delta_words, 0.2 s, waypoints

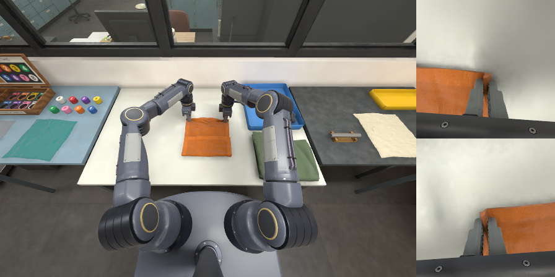R 106 720 583, 0 99 -10, -3 -10 -99, 7. L -117 719 591, 0 99 -11, 3 11 99, 6. Base. Head 0 58. Camera 1515, 0 85 53, 100 0 0

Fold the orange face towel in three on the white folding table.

R up 10 near 5 tipnear 1 open 1 L up 10 near 5 tipaway 0 open 1 B500500500 E500500
